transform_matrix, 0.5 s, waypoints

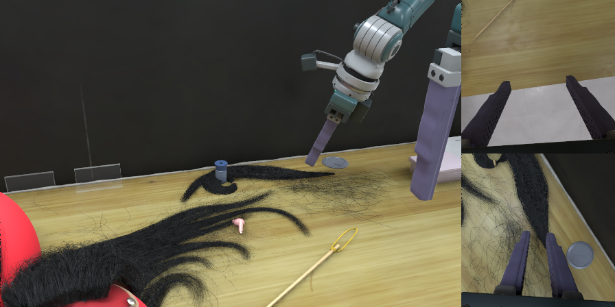R 170 -412 49, 26 -24 -94, -63 -78 3, 23. L 244 2 231, -2 -6 -100, -100 5 2, 80. Camera 536 273 414, -26 -86 -43, -96 29 1
right matrix: 0.735 -0.628 0.256 0.170 -0.580 -0.778 -0.243 -0.412 0.352 0.030 -0.935 0.049; gripper: 0.023
left matrix: -0.048 -0.999 -0.024 0.244 -0.997 0.050 -0.062 0.002 0.063 0.020 -0.998 0.231; gripper: 0.080

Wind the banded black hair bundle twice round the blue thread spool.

right matrix: 0.893 -0.170 0.416 0.137 -0.156 -0.986 -0.067 -0.420 0.421 -0.005 -0.907 0.024
left matrix: -0.048 -0.999 -0.023 0.244 -0.997 0.050 -0.061 0.002 0.062 0.020 -0.998 0.231
